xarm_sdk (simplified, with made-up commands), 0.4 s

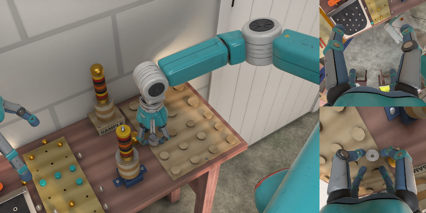R 501 -118 33, 0 -1 -100, 100 -9 0, 44, tips 0 -29 123, 29 0 123, 0 29 123, -29 0 123. L 508 249 374, 0 0 -100, 0 -100 0, 126, tips 0 73 123, 73 0 123, 0 -73 123, -73 0 123. Camera 109 336 819, 42 -52 -74, -79 -61 -2
right.set_servo_cartesian([501.4, -118.1, 32.7, 179.7, 0.3, 84.7])
right.set_gripper_position(297)
right.move_thumb(0.0, -28.9, 122.8)
right.move_index(29.1, 0.0, 122.9)
right.move_middle(0.0, 28.7, 122.8)
right.move_ring(-29.2, 0.0, 122.6)
left.set_servo_cartesian([507.8, 249.1, 373.7, 180.0, 0.1, 0.0])
left.set_gripper_position(850)
left.move_thumb(0.0, 72.7, 123.1)
left.move_index(72.8, 0.0, 123.1)
left.move_middle(0.0, -72.8, 123.1)
left.move_ring(-72.8, 0.0, 123.1)

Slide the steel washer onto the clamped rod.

right.set_servo_cartesian([502.2, -118.8, 28.5, 179.7, 0.3, 84.4])
right.set_gripper_position(295)
right.move_thumb(0.0, -29.0, 122.7)
right.move_index(29.2, 0.0, 122.8)
right.move_middle(0.0, 28.8, 122.7)
right.move_ring(-28.5, 0.0, 122.5)
left.set_servo_cartesian([507.5, 248.8, 373.7, 180.0, 0.1, 0.0])
